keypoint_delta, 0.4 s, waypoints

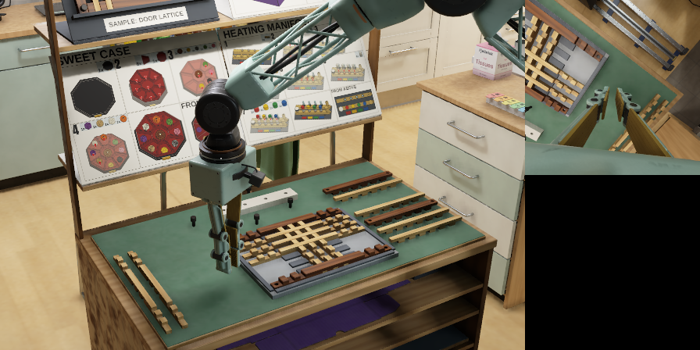R -76 858 1310, 2 100 0, -55 1 -84, 18. Base. Camera 950, 0 45 89, 100 0 0

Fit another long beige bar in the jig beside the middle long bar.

R377515457509501487484500513 B500500500
